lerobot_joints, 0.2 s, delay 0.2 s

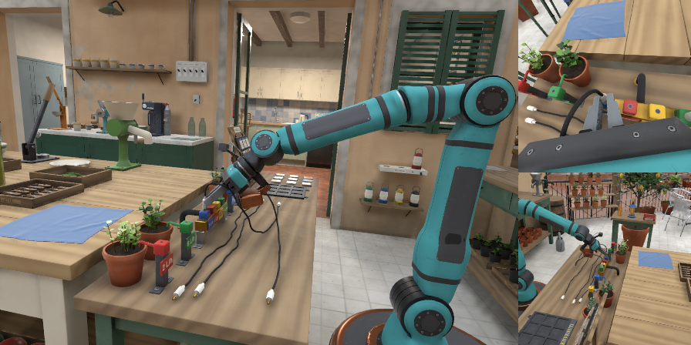R joints 9 -9 121 30 27 140, 692 -43 121, 71 12 -69, 16 -99 -1, 10. Camera 581 793 382, -3 -98 -20, -100 2 6
{"j1.pos": 8.5, "j2.pos": -9.3, "j3.pos": 120.6, "j4.pos": 30.2, "j5.pos": 27.0, "j6.pos": 140.2, "grip.pos": 9}

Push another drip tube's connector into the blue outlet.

{"j1.pos": 8.5, "j2.pos": -8.0, "j3.pos": 122.5, "j4.pos": 32.4, "j5.pos": 24.9, "j6.pos": 137.6, "grip.pos": 0}
